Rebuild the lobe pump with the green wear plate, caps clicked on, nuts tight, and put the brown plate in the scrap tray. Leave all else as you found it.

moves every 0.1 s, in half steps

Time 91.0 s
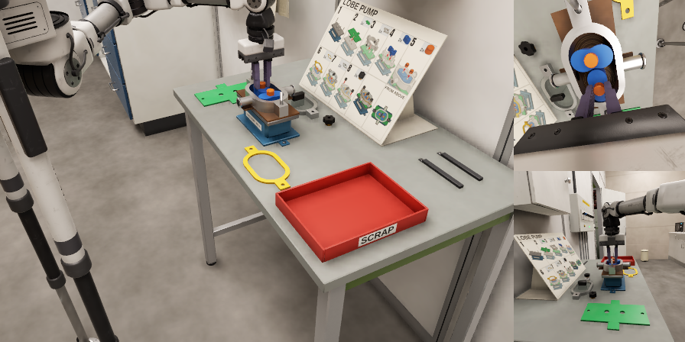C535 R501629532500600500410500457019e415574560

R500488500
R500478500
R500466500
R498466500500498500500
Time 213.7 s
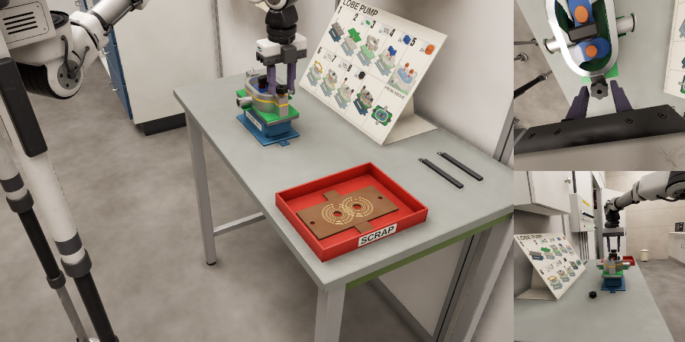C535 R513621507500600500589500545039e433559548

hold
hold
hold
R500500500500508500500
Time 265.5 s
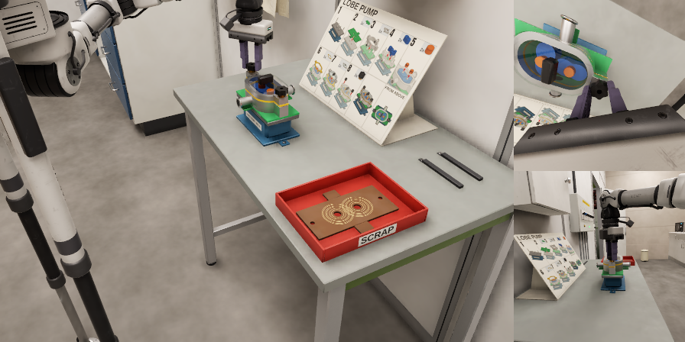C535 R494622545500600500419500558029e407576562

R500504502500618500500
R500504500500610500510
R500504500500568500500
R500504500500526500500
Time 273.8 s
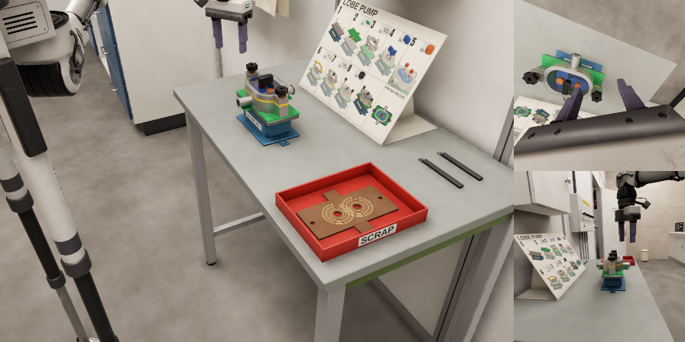C535 R479603533500600501415500553071e397562560

R441488452498500502540
R460492468500500502532
R481498485
R494500496
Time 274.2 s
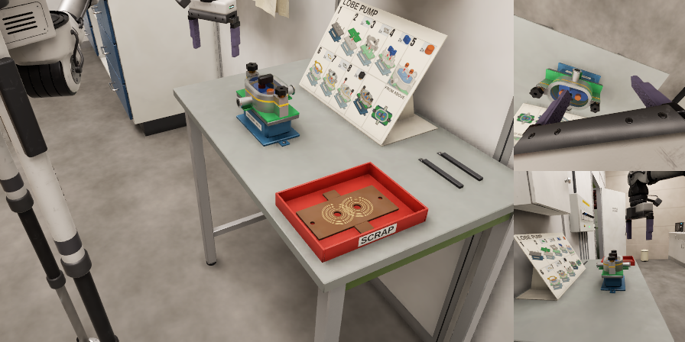C535 R472602528500600501415499553110e390561560

hold
hold
hold
hold
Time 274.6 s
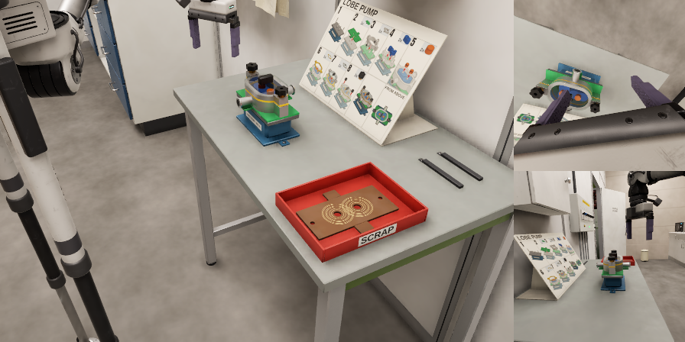C535 R472602528500600500415499553110e391561560

hold
hold
hold
hold
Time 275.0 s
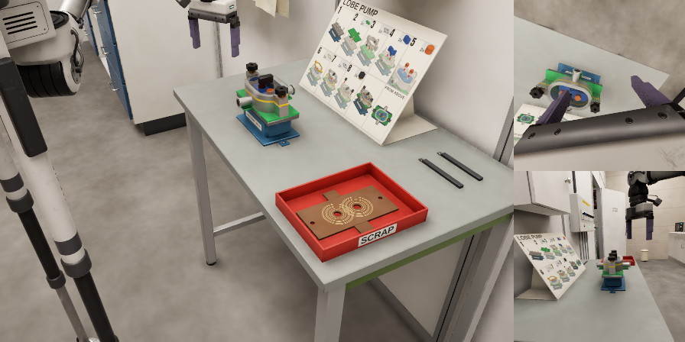C535 R472602528500600500415499553110e391561560

done
